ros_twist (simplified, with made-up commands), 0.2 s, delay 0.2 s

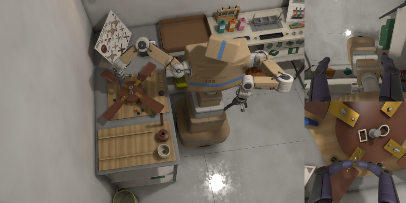R -71 -693 102, 0 0 -100, 97 -26 0, 6, tips 0 -13 130, 0 10 130. L 282 92 152, 0 0 -100, 0 -100 0, 126, tips 0 75 146, 0 -74 147. Base. Camera 971 -473 1754, -46 -1 -89, 11 99 -7

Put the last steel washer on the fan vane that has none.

right_twist: {linear: {x: 0.001, y: 0.000, z: -0.008}, angular: {x: 0.00, y: 0.00, z: 0.00}}
right_gripper: {position: 0.001}
right_thumb: {thumb_x: 0.000, thumb_y: 0.000, thumb_z: 0.000}
right_index: {index_x: 0.000, index_y: 0.000, index_z: 0.000}
left_twist: {linear: {x: 0.000, y: 0.000, z: 0.000}, angular: {x: 0.00, y: 0.00, z: 0.00}}
left_gripper: {position: 0.126}
left_thumb: {thumb_x: 0.000, thumb_y: 0.000, thumb_z: 0.000}
left_index: {index_x: 0.000, index_y: 0.000, index_z: 0.000}
cmd_vel: {linear: {x: 0.000, y: 0.000}, angular: {z: 0.00}}
